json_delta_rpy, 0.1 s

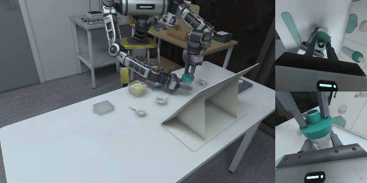R 501 174 51, 18 95 -26, 98 -19 0, 54. L 499 163 123, 0 0 -100, 98 17 0, 36. Base. Camera 1346 -330 602, -81 20 -55, 21 98 4

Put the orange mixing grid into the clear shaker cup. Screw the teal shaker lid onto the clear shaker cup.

{"right": {"grip": 0.44}, "left": {"position": {"x": 0.1, "y": 0.0, "z": 0.3}}}
